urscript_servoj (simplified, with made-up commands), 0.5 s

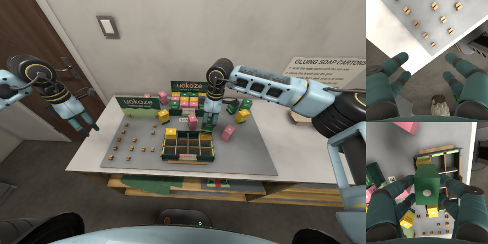R joints 93 30 -91 92 -87 91 71, 488 -90 201, -1 -1 -100, -99 15 0, 34, tips 19 -25 131, 19 25 131, -19 25 131, -19 -25 131. L joints 96 85 -87 113 -85 99 -103, 403 391 239, 0 -1 -100, -65 -76 1, 58, tips 18 37 131, 19 -37 131, -19 -37 131, -19 37 131. Torso joints 716. Base. Head 3 50. Camera 131 6 612, 64 3 -77, 5 -100 0
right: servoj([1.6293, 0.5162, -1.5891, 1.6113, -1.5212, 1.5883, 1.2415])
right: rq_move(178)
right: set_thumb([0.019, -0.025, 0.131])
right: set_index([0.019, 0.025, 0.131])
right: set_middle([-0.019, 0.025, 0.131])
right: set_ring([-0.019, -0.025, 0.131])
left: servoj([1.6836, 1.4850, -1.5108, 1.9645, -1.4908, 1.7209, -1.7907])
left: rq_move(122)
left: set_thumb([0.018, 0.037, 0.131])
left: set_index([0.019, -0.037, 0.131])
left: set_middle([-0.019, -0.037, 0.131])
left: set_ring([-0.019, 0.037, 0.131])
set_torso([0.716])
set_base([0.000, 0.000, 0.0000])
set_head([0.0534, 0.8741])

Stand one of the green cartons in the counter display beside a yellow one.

right: servoj([1.6032, 0.3354, -1.5921, 1.4872, -1.5438, 1.5601, 1.1368])
right: rq_move(212)
right: set_thumb([0.019, -0.014, 0.128])
right: set_index([0.019, 0.009, 0.127])
right: set_middle([-0.019, 0.009, 0.126])
right: set_ring([-0.019, -0.010, 0.126])
left: servoj([1.6841, 1.4852, -1.5105, 1.9669, -1.4899, 1.7213, -1.7884])
left: rq_move(121)
left: set_index([0.019, -0.038, 0.131])
left: set_middle([-0.019, -0.038, 0.131])
set_base([0.000, 0.000, 0.0002])
